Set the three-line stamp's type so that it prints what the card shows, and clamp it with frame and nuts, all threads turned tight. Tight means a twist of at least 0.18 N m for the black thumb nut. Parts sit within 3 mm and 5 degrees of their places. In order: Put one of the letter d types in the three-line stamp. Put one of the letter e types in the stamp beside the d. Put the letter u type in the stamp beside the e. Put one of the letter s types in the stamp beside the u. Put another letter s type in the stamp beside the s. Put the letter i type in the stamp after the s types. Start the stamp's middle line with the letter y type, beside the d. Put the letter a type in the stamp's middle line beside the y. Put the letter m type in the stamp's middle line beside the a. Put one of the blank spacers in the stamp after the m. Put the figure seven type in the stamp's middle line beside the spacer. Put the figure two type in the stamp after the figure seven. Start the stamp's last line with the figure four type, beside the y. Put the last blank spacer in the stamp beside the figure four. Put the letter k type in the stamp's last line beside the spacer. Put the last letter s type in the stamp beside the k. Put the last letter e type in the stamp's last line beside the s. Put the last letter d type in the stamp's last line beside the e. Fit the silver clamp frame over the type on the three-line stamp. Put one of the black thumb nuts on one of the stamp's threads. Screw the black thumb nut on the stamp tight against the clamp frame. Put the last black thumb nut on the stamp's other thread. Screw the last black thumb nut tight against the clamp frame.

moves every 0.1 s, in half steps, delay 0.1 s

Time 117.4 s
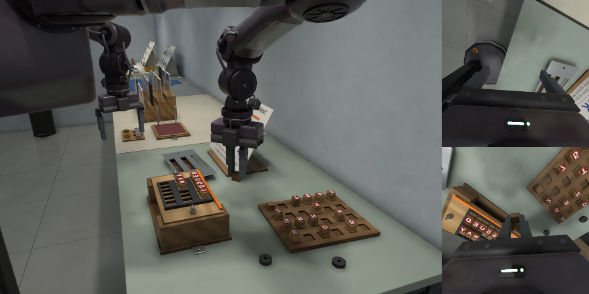C521 R506586423500600500592500462017e531489360 L422584490500600500582500558110e356491512

R431482488500442500500e499484525 Le501500502
R433484488500442500500e498488529
R435486487500444500500e495494532
R437488488500448500500e497492532
R437500486499460502500
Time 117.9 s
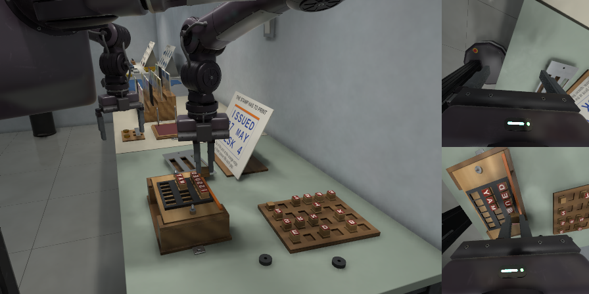C521 R488582420501600500599499517017e530486367 L422584490500600500582500558110e356491512

R443512489499476502500
R463530491500490500500
R482538497
R495534496
R499522498
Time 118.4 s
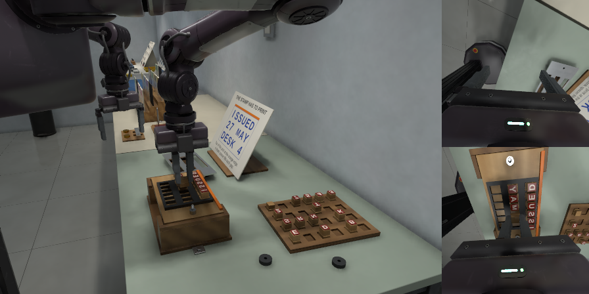C521 R477589419500600500595500532017e529490376 L422584490500600500582500558110e356491512

R501510498
R501504498
hold
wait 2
R499500498
R498504499
